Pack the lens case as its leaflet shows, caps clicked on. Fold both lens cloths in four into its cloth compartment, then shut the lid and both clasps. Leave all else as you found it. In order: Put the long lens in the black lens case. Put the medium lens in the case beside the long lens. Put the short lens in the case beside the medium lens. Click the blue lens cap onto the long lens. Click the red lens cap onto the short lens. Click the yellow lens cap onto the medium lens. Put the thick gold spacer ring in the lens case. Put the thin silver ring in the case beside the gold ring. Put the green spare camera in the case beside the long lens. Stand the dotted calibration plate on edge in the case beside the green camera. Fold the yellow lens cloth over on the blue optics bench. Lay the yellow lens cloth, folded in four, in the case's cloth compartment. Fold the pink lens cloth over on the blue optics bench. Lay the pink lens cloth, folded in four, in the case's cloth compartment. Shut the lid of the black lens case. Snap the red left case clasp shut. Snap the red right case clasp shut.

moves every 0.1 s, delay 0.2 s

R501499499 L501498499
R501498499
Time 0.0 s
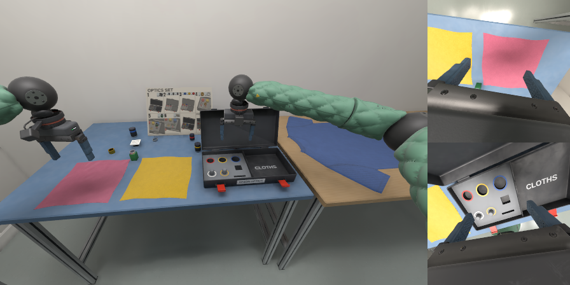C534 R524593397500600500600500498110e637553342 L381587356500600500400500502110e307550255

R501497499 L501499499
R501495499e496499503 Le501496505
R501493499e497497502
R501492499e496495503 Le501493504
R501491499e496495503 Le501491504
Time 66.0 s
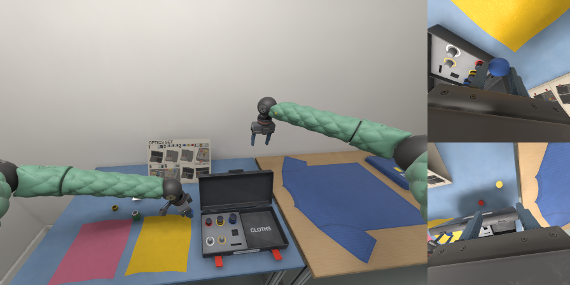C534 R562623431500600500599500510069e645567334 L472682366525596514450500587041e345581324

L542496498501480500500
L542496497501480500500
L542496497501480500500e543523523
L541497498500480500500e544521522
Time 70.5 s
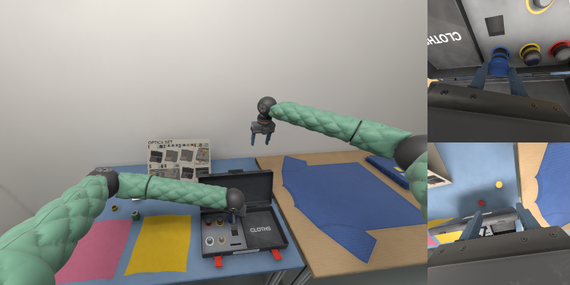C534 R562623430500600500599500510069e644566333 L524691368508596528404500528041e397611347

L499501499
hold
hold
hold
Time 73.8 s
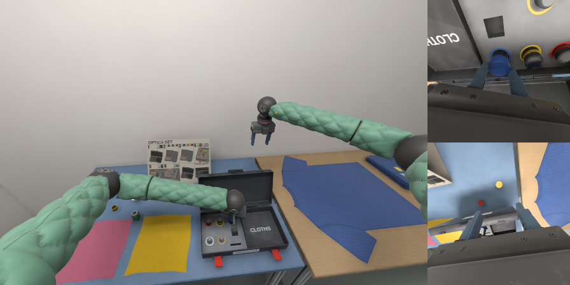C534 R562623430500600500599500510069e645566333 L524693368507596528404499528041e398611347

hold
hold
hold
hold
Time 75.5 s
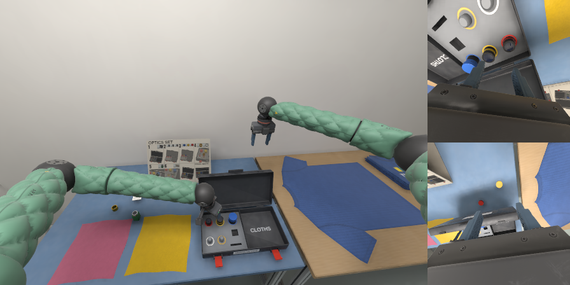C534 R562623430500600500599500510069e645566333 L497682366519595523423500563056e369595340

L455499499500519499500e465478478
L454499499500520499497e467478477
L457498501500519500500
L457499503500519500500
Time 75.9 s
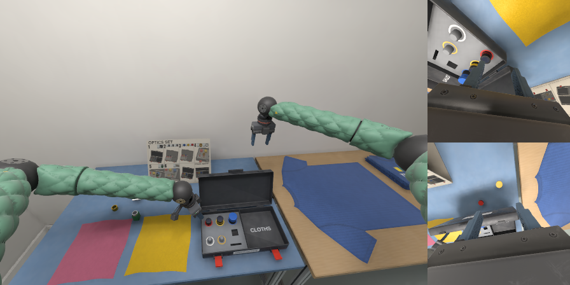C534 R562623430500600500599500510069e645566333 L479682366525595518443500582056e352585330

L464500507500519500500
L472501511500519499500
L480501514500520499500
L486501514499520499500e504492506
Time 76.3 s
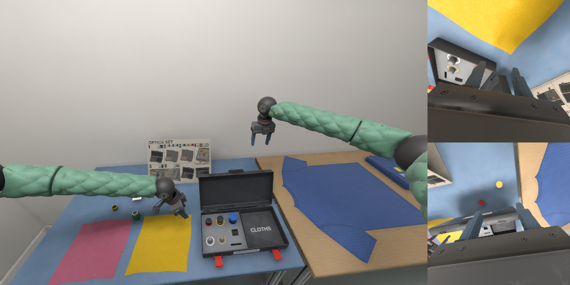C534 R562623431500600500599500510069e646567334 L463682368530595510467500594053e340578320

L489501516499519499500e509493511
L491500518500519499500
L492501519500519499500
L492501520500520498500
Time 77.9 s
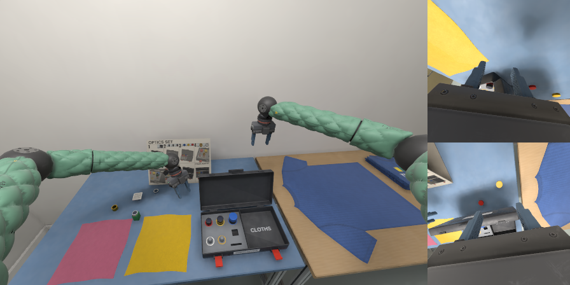C534 R562623430500600500599500510069e646566333 L460688398529591470569502572053e358580336

L534506513498519498500e554518527
L533505513498519498500e556519525
L533505513498519498500e558518523
L531506512498518499500e559518521
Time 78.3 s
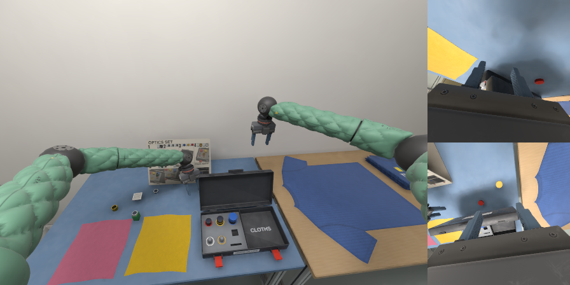C534 R562623430500600500599500510069e645566333 L473691404522589460586501551053e375585346

L524504509499514499500e549515516
L515502505500509499500e534510510
L505500502500504499500e521508505
hold
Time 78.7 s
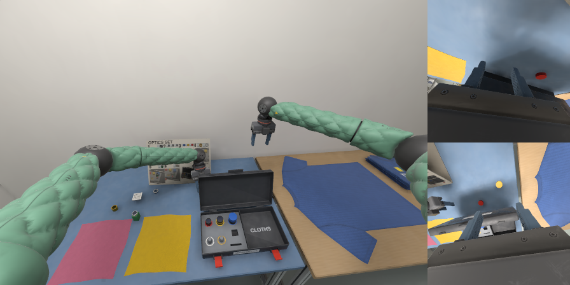C534 R562623430500600500599500510069e645566332 L485694409514587453595501530053e393589353

hold
hold
hold
Le516494507
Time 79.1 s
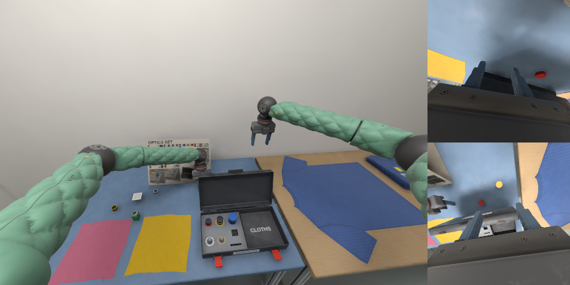C534 R562623430500600500599500510069e645566333 L486694409514587453596500528053e396590354

Le520482511
Le524476513
Le525478512
Le526478511
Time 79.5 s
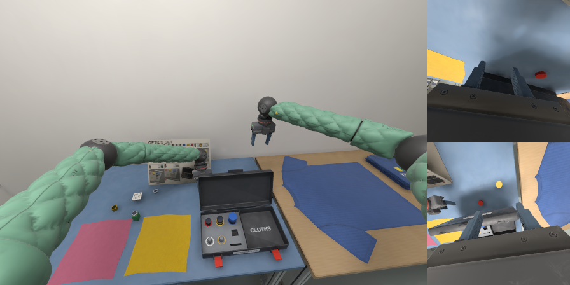C534 R562623430500600500599500510069e645566332 L486694409514587453596500528053e398585356

Le527480510
Le530480510
Le531484509
Le531486508
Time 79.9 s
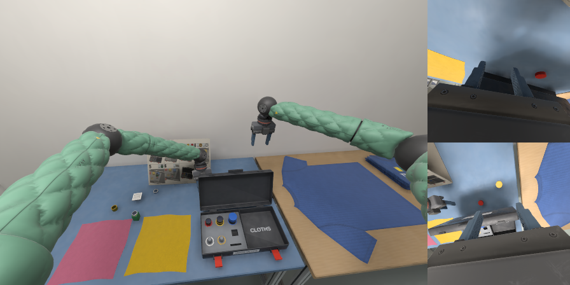C534 R562623430500600500599500510069e645566332 L486694409514587453596500528053e404572360

hold
hold
hold
L498499499
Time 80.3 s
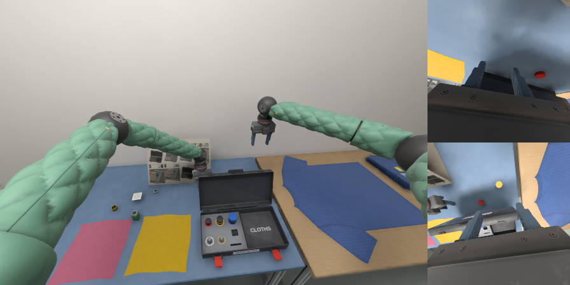C534 R562623430500600500599500510069e645566332 L486693409514587453596500528053e412562363

Le512511502
hold
hold
L508499498e509520501
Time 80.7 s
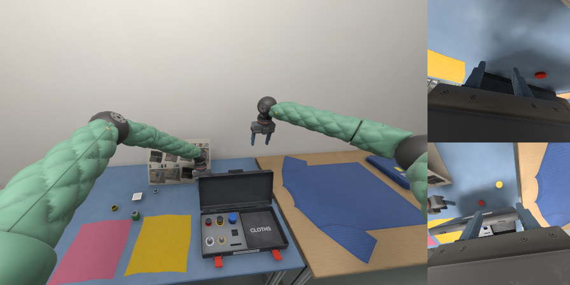C534 R562623430500600500599500510069e645566332 L486694409514587453596500528053e412562363

L517499498500501500500e510528500
L528501497499502500500e516538500
L535501498499502500500e522542500
L541503497498502499500e530543500
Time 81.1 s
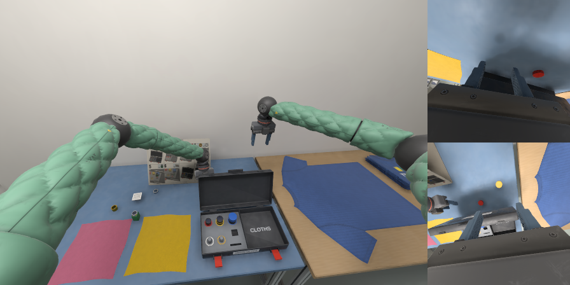C534 R562623430500600500599500510069e645566332 L490694409513587453596500527053e413565363

L542502498498502499500
L541501498498502499500
L542501497499502500500e547524500
L540501497499502500500e549521499
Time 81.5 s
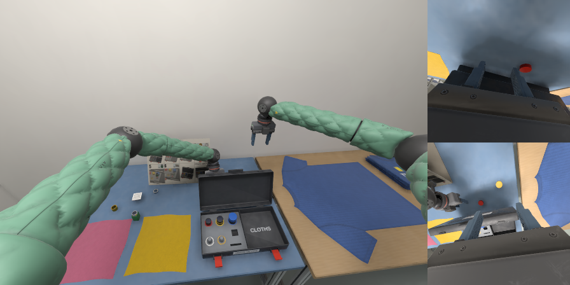C534 R562623430500600500599500510069e645566332 L507695409512586450597500524053e420576363

L540501497499502499500e550521498
L529500498499501499500
L519500498
L507499498
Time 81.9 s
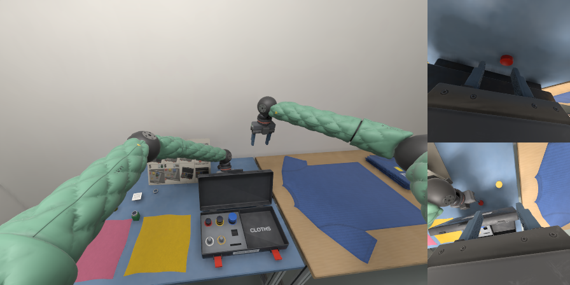C534 R562623430500600500599500510069e644566332 L523696408511584448598500521053e435581363

L501499499
L499498499
hold
L500499498500501500497
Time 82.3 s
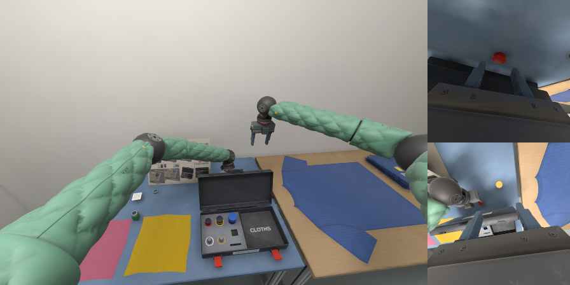C534 R561623430500600500599500510069e644566333 L527697408511584447598500521053e439583363

L500502497500501500497
L500505494
L500510491
L500513489
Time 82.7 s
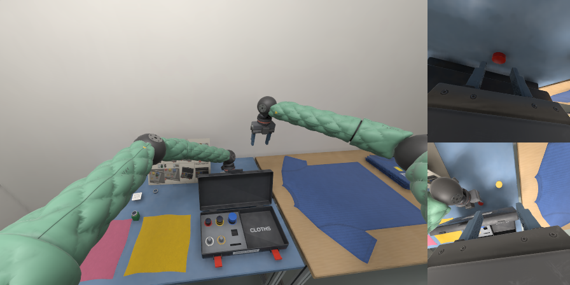C534 R562623430500600500599500510069e644566333 L527697408511584447598500521050e440583363

L501515488e515519495
L501514489e517518496
L501511490500500500497
L500507494
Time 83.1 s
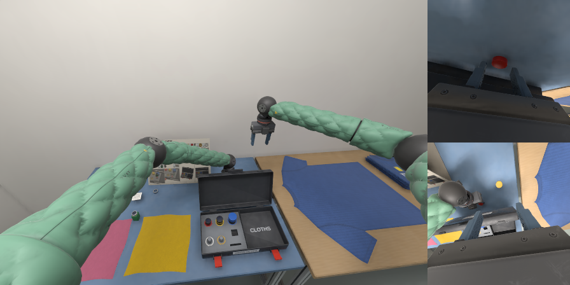C534 R561623430500600500599500510069e644566333 L528704404511584447598500521050e440586362

L499502497
hold
hold
hold
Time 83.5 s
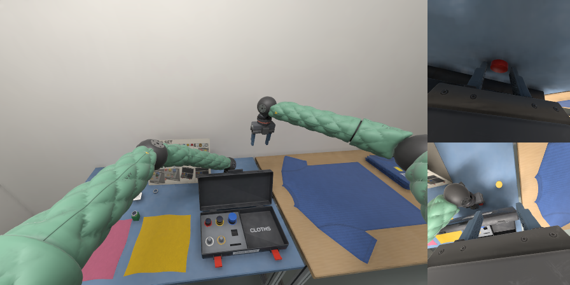C534 R561623430500600500599500510069e644566333 L528707402511584447598500520047e441588362

hold
hold
L500498499500500500473
hold
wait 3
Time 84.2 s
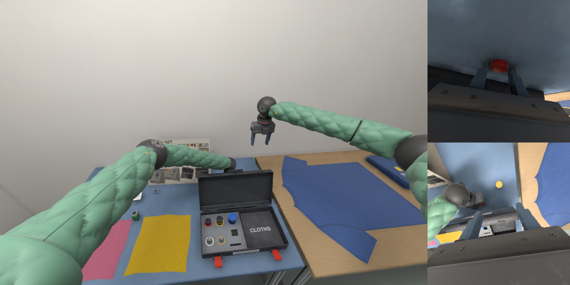C534 R561623430500600500599500510069e644566333 L528707402511584447598500521033e441588362

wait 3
L497490504
L494481510
L485473515e501495501
L475474514500499500500e492492501
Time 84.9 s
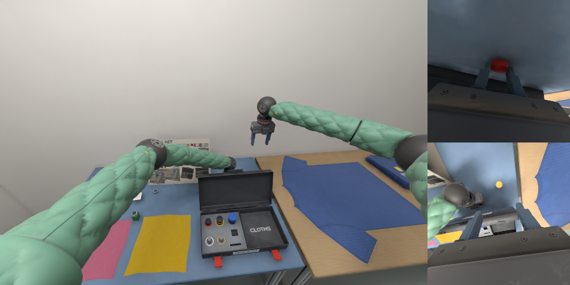C534 R561623430500600500599500510069e644566333 L528704403511584447598500521033e441588362

L462480510500498499500e479494501
L454490504500498499500e472499499
L450496500500498500500e471502498
L450495500500498501500e468508495
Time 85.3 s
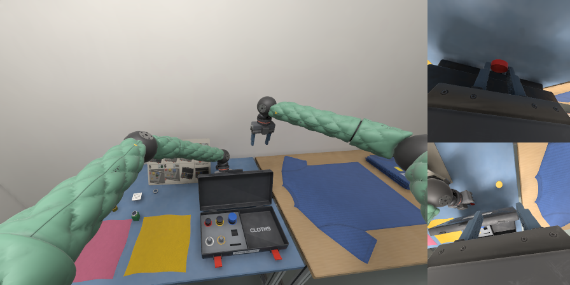C534 R561623430500600500599500510069e644566333 L516696408512584447597500522033e432581363

L450495500500497500500e464512493
L450496498499497500500
L452495496500495500500
L457494493500492500500e466502491
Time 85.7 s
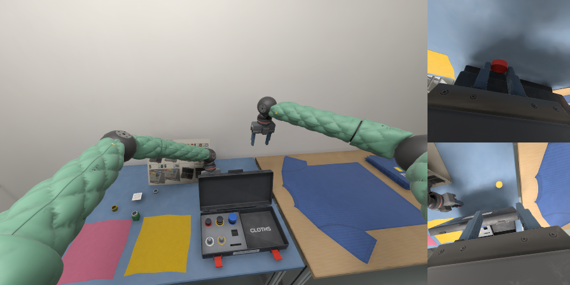C534 R562623430500600500599500510069e645566332 L497695409514584448597500526033e414579361

L462493490500486500500e466498491
L467493488500483500500
L467493487500481500500
L467493485500480500500e462499485
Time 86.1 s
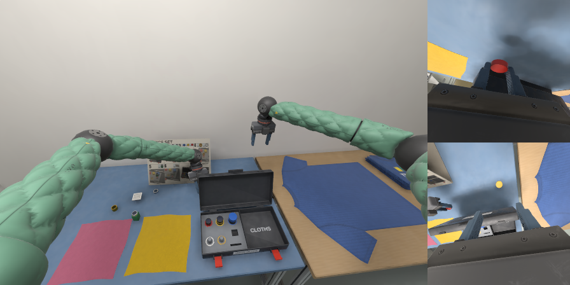C534 R562623430500600500599500510069e645566332 L480693406521584450592500539033e396576357

L468492486499480500500e463497483
L469492486500481499500e464497482
L468493485500481499500e465498481
L469493485500481500500
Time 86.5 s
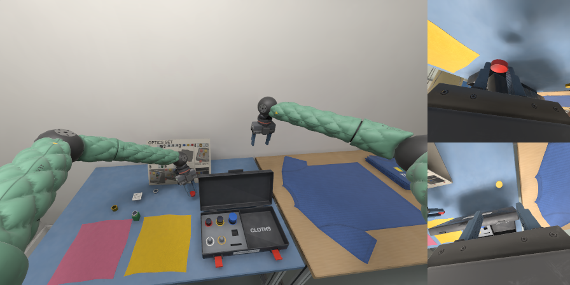C534 R562623430500600500599500510069e646566333 L468691401534584458577500563033e377572350

L472493485500480500500
L477494484500481500500
L484494483499481500500
L492494484499481500500e478508481
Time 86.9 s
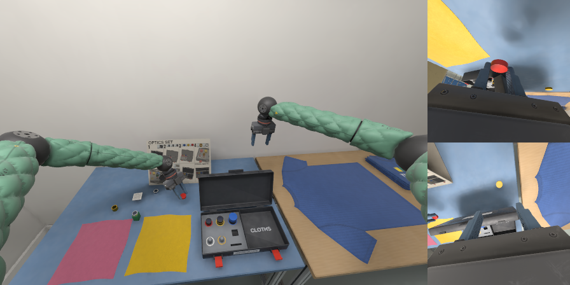C534 R562623430500600500599500510069e646566333 L456689395545584470557500582033e360567339

L498495485500481500500
L501496485500481500500
L504496484500480500500e489499490
L505496485500481500500e490504490
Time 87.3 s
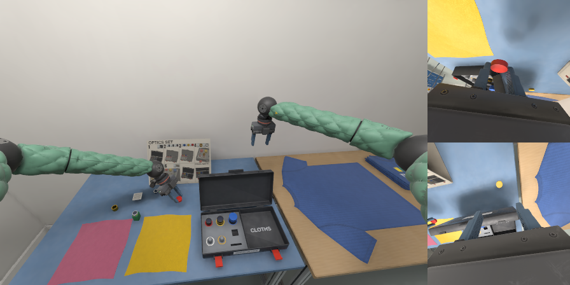C534 R562623430500600500599500510069e646567333 L453687389551584482533500595033e348567330

L504497490501489500500e496508495
hold
L501499498500500500500
hold
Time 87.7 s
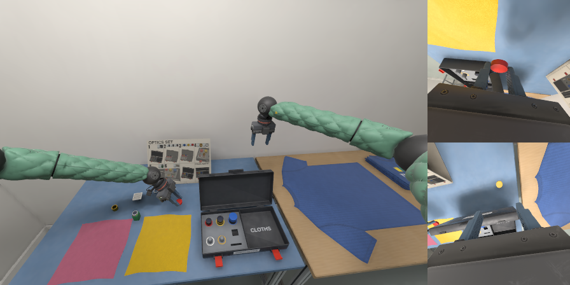C534 R562623430500600500599500510069e646567333 L454686385554584494512500599033e343565325

hold
L501498499
L502498499
hold
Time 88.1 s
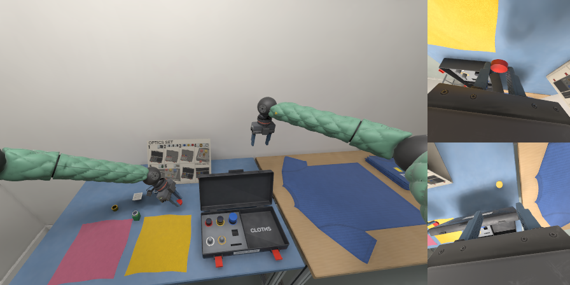C534 R562624430500600500599500510069e646567333 L454686384554584493512500599033e342566324

L502498499
hold
hold
hold
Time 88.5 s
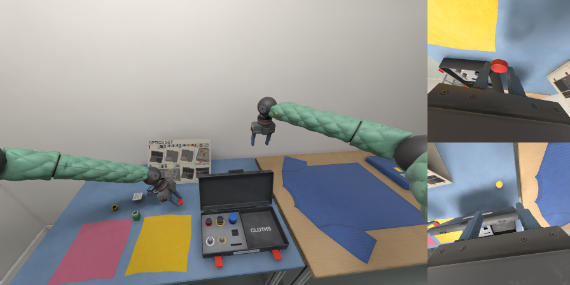C534 R562623430500600500599500510069e646567333 L454686385554584493512500599033e343566325

L503498492500492500500e500503500
L506497486500484501500e496502496
L507496482501480501500e496503495
L507495482500480500500e497503496
L507497482500481500500e497506496
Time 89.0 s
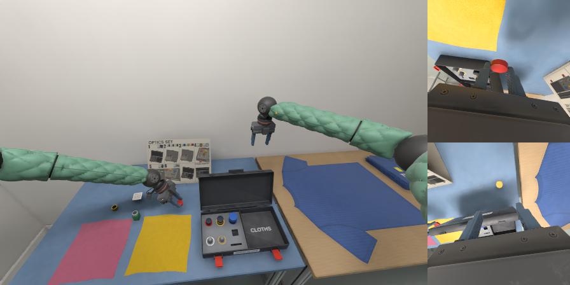C534 R562623430500600500599500510069e646566333 L455686382554584499502500600033e341564323

L508497483500481500500e495514493
L508497483500481500500
L508497483500480500500
L510497485500480499500
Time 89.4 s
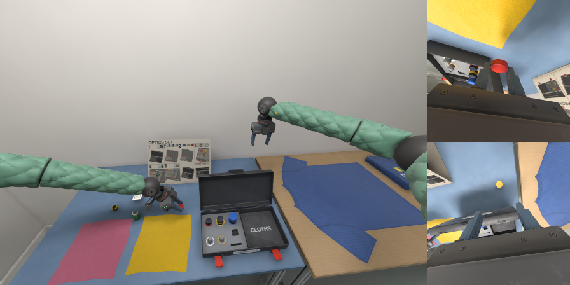C534 R562623430500600500599500510069e645567333 L458685376552584514474500597033e338566319

L510497487500480499500
L512498488501480500500
L514497490501481500500
L517498491500480500500
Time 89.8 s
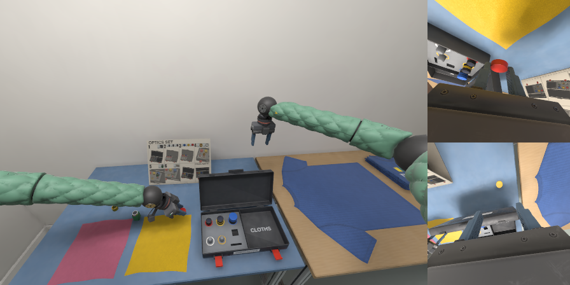C534 R562623431500600500599500510069e646567333 L462684370547584527448501586033e333577312

L519498493500481500500e515527509
L521498495501480500500e520527514
L522498497501480500500
L523498497501481500500
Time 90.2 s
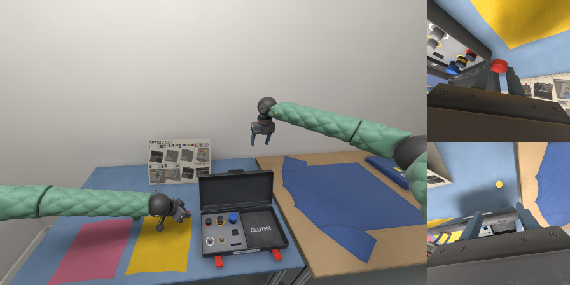C534 R562623431500600500599500510069e645567334 L468684367537584539427501568033e336590311

L523499497500480500500
L523499497500480500500
L522499497500481500500e533525520
L522498497501481500500e535524520
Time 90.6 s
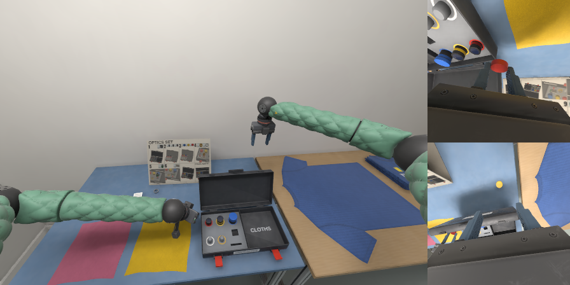C534 R562623431500600500599500510069e645567334 L477683366525584548411500545033e345601317

L522499497501481501500e537525519
L522503497500481501500e539527517
L522507499500481500500e539527515
L518510500500485500500
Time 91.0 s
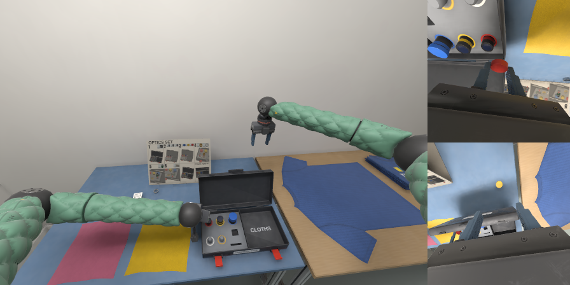C534 R562623431500600500599500510069e645567334 L486683365511584553402500519033e357611324

L512510501500491500500
L505505501500496500500
hold
hold
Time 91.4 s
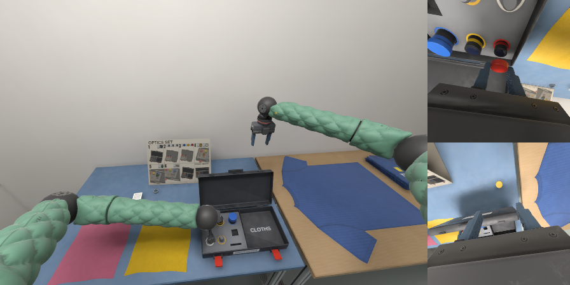C534 R562623431500600500599500510069e645567333 L493687365499584554400500498033e369621328

hold
hold
hold
L498500499
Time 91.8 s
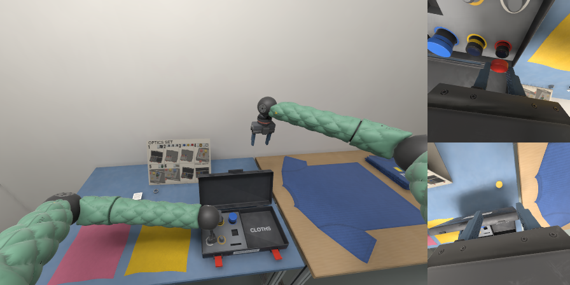C534 R562623431500600500599500510069e645566334 L494688366498584554400500497033e371621328

hold
L498500499
hold
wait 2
L499501499
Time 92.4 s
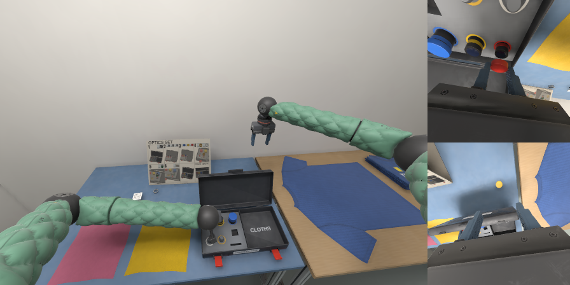C534 R562623431500600500599500510069e645567333 L493688366498584554400500497033e370621328

L499503499
L499506499501499500500
L499507499
L499508500
L499507500
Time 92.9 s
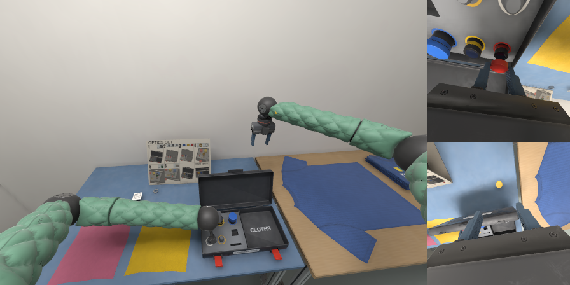C534 R562623431500600500599500510069e645567333 L493690366498584554400500497033e370622327

L499506500
L499504499
L499501499
L499499499
